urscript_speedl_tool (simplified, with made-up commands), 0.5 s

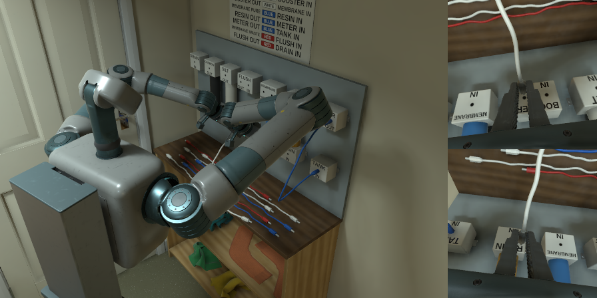R 153 786 1287, 52 77 36, -58 1 81, 15. L 46 822 1481, 50 77 39, -61 0 79, 15. Base. Camera 1042, -1 52 85, 100 2 0

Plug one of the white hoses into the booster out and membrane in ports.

right: speedl(in_tool([0.000, 0.000, 0.000, 0.00, 0.00, 0.00]), a=5)
right: rq_move(255)
left: speedl(in_tool([-0.001, 0.000, 0.000, 0.00, 0.00, 0.00]), a=5)
left: rq_move(255)
set_base([0.000, 0.000, 0.000])
